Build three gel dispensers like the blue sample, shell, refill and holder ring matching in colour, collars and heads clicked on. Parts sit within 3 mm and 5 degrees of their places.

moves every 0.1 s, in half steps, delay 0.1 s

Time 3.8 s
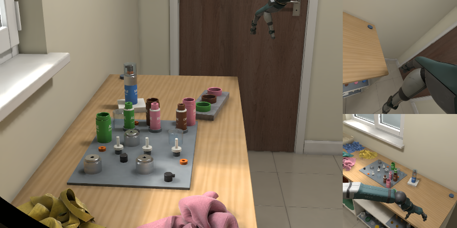C520 R593592737500600500445500583096t515488623i521606624m504606625e661533642

hold
B501500503
B505500511
B510500522
B516500534
R497500499 B520501545
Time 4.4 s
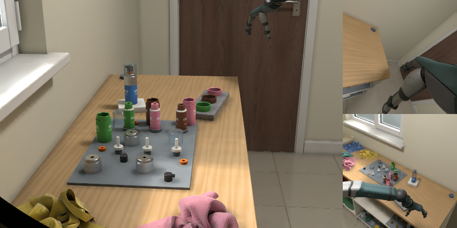C520 R582592732500600500440500580096t515488623i521606624m504606625e656533641

R497500499 B525501555
B528502563
B532502569
R498500499 B534502576
B537503579
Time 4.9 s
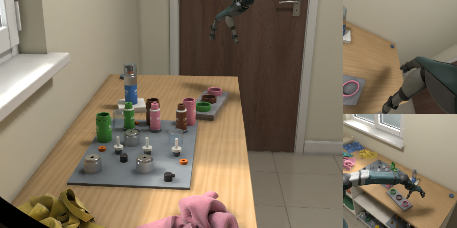C520 R542592707500600500424500565096t515488623i521606624m504606625e634533635

B538503584
R500500498 B539503584
B538503583
B538503582
B536503578
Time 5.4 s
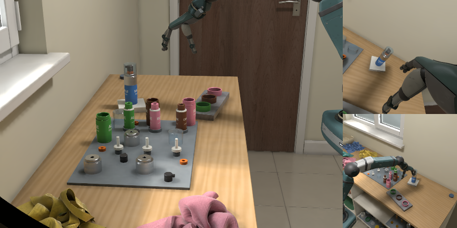C520 R499592661500600500408500539096t515488623i521606624m504606625e609533619

B533502572
B530502565
B527502557
R500500500 B523501549
B517501538
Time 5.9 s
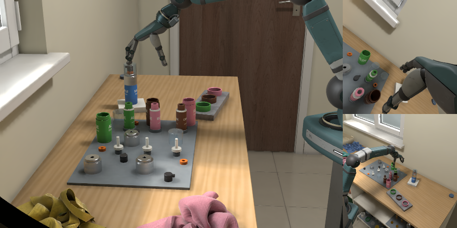C520 R477592619500600500402500517096t515488623i521606624m504606625e593533603

R503498503 B512501528
B507501517
R501500503
hold
hold
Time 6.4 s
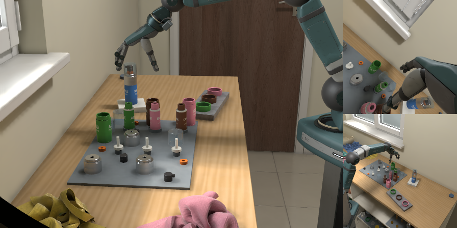C520 R473592610500600500401500512096t515488623i521606624m504606625e590533599

hold
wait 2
E495500
E475499
E443499
E408498
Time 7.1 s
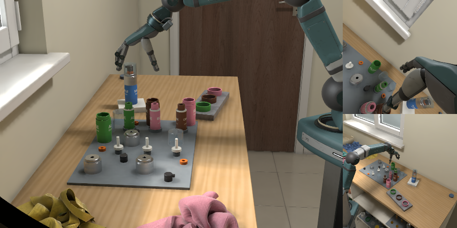C520 R473592610500600500401500512096t515488623i521606624m504606625e590533599

E381498
E368497
E373497
E395498
E431499
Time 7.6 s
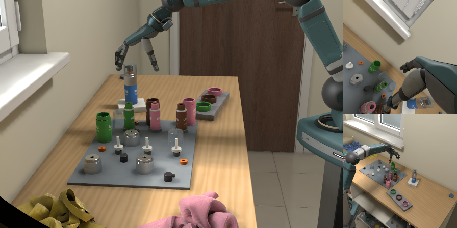C520 R473592610500600500401500512096t515488623i521606624m504606625e590533599

hold
hold
hold
hold
hold
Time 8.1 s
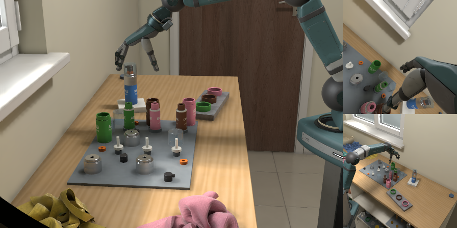C520 R473592610500600500401500512096t515488623i522605624m505606625e590533599

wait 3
Ri501500500m501500500
Ri502500500
Rm502500500
hold
Ri501500500
hold
hold
R491504495500498500500t500503501i500496501m500496500
R480508486t500511501i500485501m500488500
R466516479500496500500t500511501m500488500
R460520475500494500500t500513500i500489500m500488500
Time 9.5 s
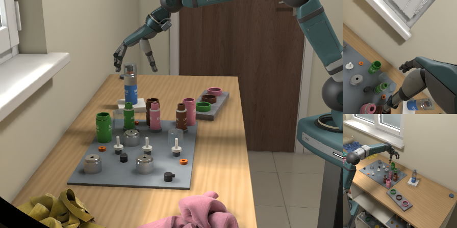C520 R471593608500600500401500511087t515495625i524595626m506599625e587535599

R453526469500494500500t500511500i500490500m500488500
R447530463500492500500t500511500i500496500m500489500
R445534459500492500500t500506500i500496500m500495500
R447536458501492502500t500503500
R452540459499494503500t500512499i500493499m500495499
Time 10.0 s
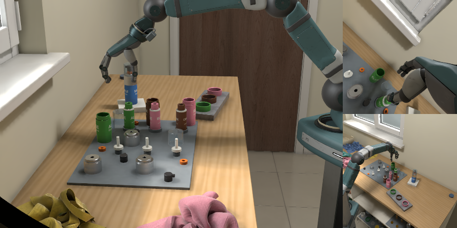C520 R458601599501600500400501505060t515509624i524585626m506584625e574543597

R456542464499494503500t500504500i500499500m500497500
R462544468500496500500t501512499i500494500m500493499
R470542473500496500500t500495500i500502500m500501500
R482540481
R489536489
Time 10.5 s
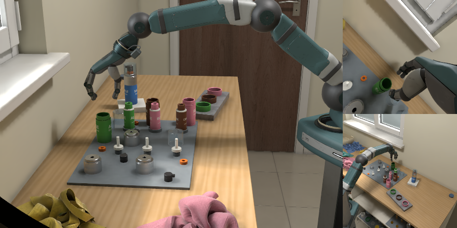C520 R448611591501600500400501500049t516516624i524581625m506580625e565552595

R496528495
R499522498
hold
R500502500
hold
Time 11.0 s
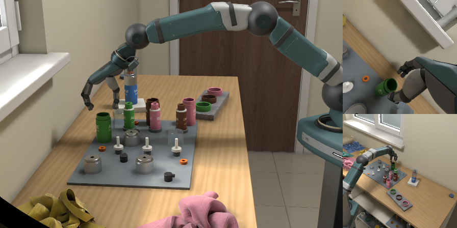C520 R447617590500600500400500500056t515511624i524583625m506582625e564553594

hold
R500514500
R499530498
R499542498
R500540500
R500534500
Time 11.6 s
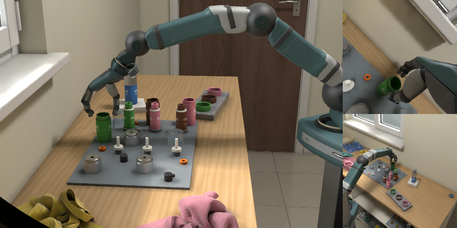C520 R447624590500600500400500500056t515511624i524583625m506582625e563554594

R500526500
R500514500
hold
R500500500
Rt500506500i500495500m500495500
hold
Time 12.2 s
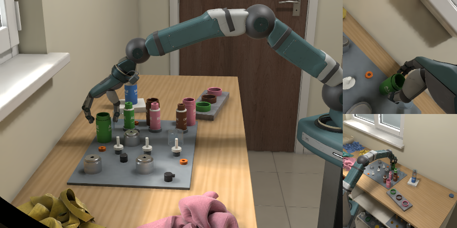C520 R447627590500600500400500500056t515511624i524583625m506582625e562555594

Ri500495500
Rt500504500i500495500m500496500
Rt500504500i500495500m500496500
Rm500496500
Rt500499500i500499500m500496500
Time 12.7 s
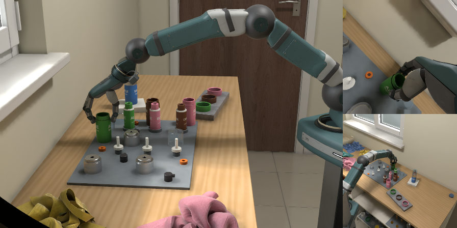C520 R447627590500600500400500500042t515518624i524575625m506575625e562555594

Rt500502500i500499500m500499500
Rt501510498i500496499m500497499
Rt501519497i499492499m500494499
R500496500t501520496i499491499m500492498
R500478500t501519496i499490498m500491497
R500456500t501519496i499488498m500489497
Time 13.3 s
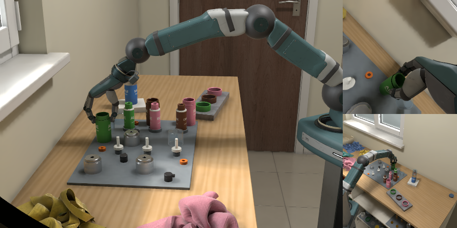C520 R447626590500600500400500500038t515521624i524574625m506574625e563555594

R503432503
R508418510i499489498
R517414526500504500500
R529422542500506500500
R545434560500510500500
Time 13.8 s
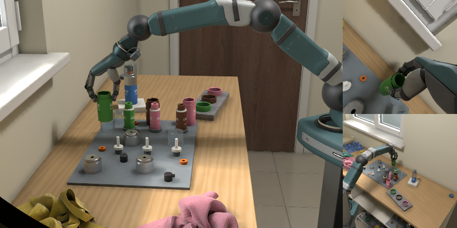C520 R450607595500600500400500502038t515520624i524573625m506573625e568549596

R556446572500512500500
R565462580500514500500
R571474582499514498500
R577484582499516498500
R581490580499516498500
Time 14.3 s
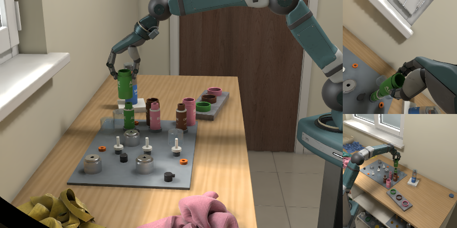C520 R467598614500600500401500515038t515520624i524573625m506573625e584537601

R584496577502516499500
R586500576502516499500
R589506573501516497500
R591510568499516498500
R593514562499516498500
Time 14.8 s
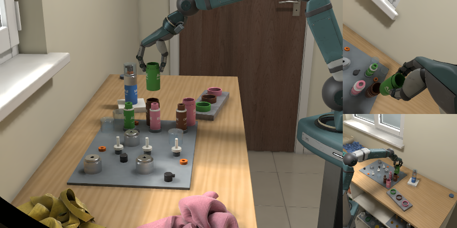C520 R489598632500600500404500529038t515520624i524573625m506573625e601529603

R596518559500516500500
R596524555502516499500t503520496i498490498m500491497
R597528550499516498500
R595534546499518498500
R593540539499516498500
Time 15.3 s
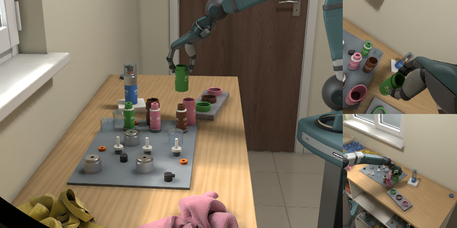C520 R513605644499600500410499543038t516520624i524573625m506573625e617525600

R579544531501514497500
R561544524501510497500
R536540516
R518532508500502500500
R506518504500502500500
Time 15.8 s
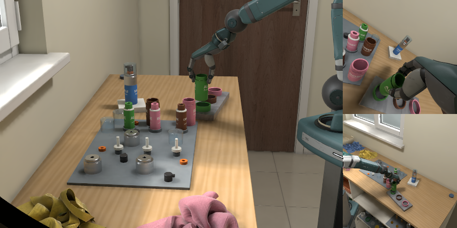C520 R526615649500600500413500550038t516520624i524573625m506573625e622524598

hold
hold
R500500500
Rt500520496
R501502497
R502504495
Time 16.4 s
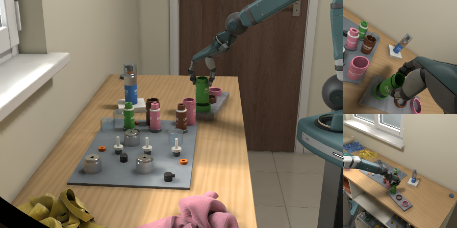C520 R527616649500600500413500550038t515520625i524573625m506573625e622524598

R504506494500498500500
R504506494
R502508495
R501508497
R500510500
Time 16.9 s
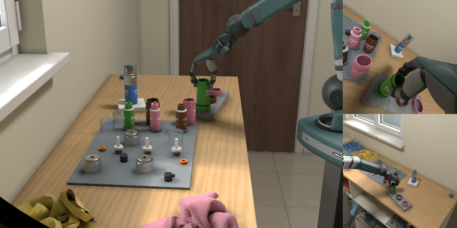C520 R527618648500600500413500549038t515520625i524573625m506573625e622524598

R500510500
R500510500
R500510500
R500510500
R500510500
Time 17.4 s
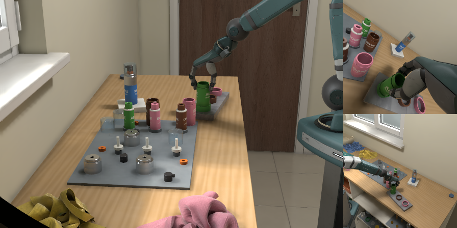C520 R527621648500600500413500549038t515520625i524573625m506573625e621524599

R501508502
R501508502
R500510500
R500510500
hold
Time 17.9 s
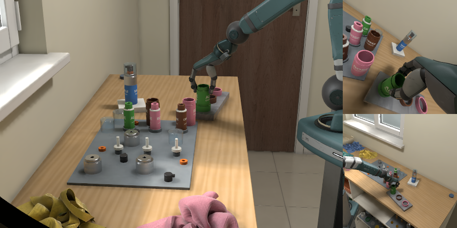C520 R527623648500600500413500549038t515520625i524573625m506573625e619524600

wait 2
Rt501510498i499495499m500495499
Rt501500500i500499500m500499500
Rt500498500i500502500m500502500
Rt500496500i500504500m500504500
Rt500495500i500506500m500506500
Ri500505500m500506500
Rt500498500i500502500m500502500
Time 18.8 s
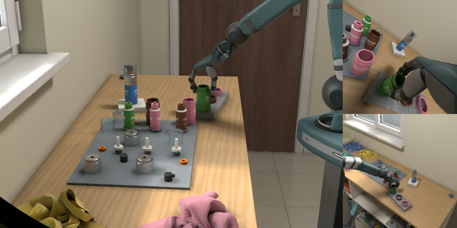C520 R527624648500600500413500549048t515515625i524578625m506578625e619524600

R500500500
R500488500t500497500i500503500m500502500
R500468500
R497448497
R492442490500498500500
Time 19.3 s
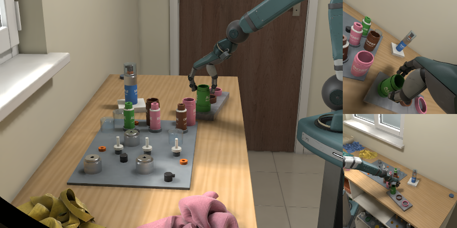C520 R527620648500600500413500549055t515512625i524582625m506582625e622524598

R481446473500492500500
R464454447500484500500
R452470426500478500500
R448488411500476500500
R454510415500478500500
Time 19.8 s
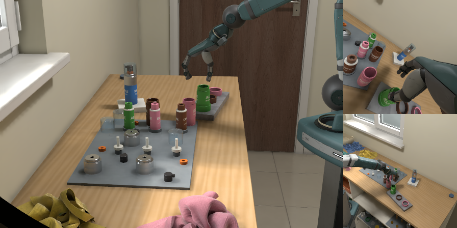C520 R520608637500600500408500539056t515511625i524583625m506582625e623524597

R464530430500482500500
R477540451500488500500
R487540473
R496530489
hold
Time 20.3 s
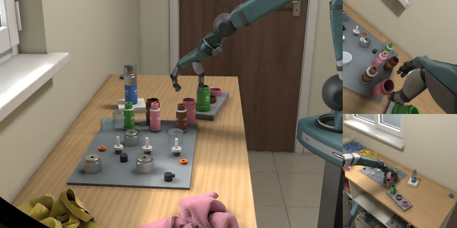C520 R513616624500600500404500528056t515511625i524583625m506582625e618524598

hold
R501500497500500500500
hold
hold
R499514498
R501528497
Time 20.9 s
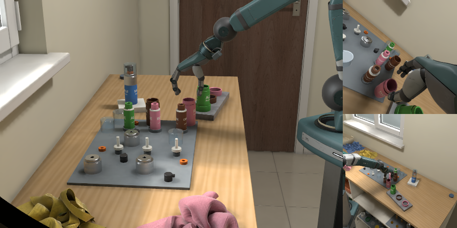C520 R513618624500600500404500528056t515511625i524583625m506582625e617524598

R502540499
R502542499
R500536500
R500526500
R500512500
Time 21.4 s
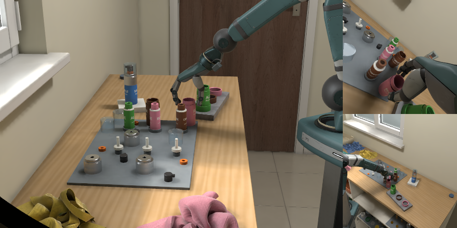C520 R514627624500600500404500528056t515511625i524583625m506582625e613525599

R500504500
hold
Rt501506500i500495500m500495500
hold
Ri500495500m500495500
Rt500504500i500495500m500495500
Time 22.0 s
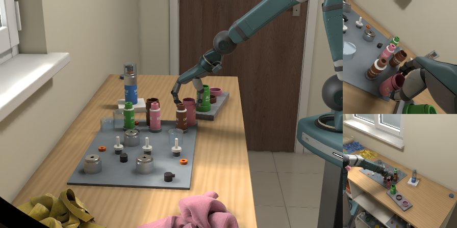C520 R514627624500600500404500528046t515516625i524578625m506578625e613525599

Rt500504500i500495500m500495500
Rt500504500i500495500m500495500
Rt500499500i500498500m500495500
Rt500504499m500499499
Rt501513498i499495499m500496499
Rt501521496i499492499m500494498
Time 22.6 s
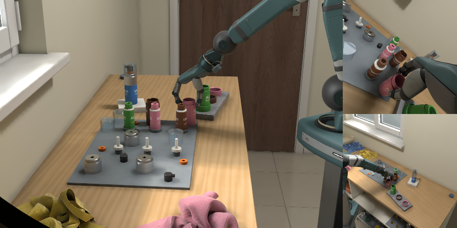C520 R514627624500600500404500528041t515517625i524574626m506573625e613525599

R500490500t501520496i499491498m500492498
R500470500t501520495i499489497m500490497
R499442503i499488497
R500420504
R502410516500504500500
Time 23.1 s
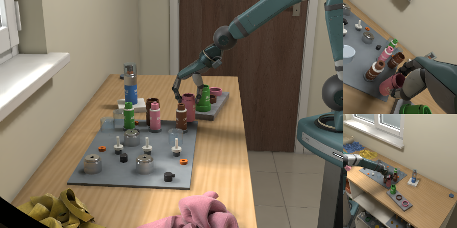C520 R514620624500600500404500528038t515520624i524573625m506573625e618524598

R504410533500508500500
R508420555500514500500
R513436577499518498500
R519454593499522498500
R526472604500524500500
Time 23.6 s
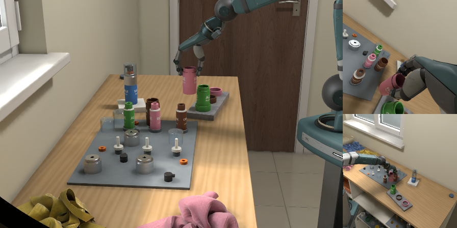C520 R515600636500600500407500538038t515520624i524573625m506573625e622524597

R531488608500524500500
R536500608502524499500
R542510608502524499500
R548518606502526499500
R551524603500524500500t503520496i498489498
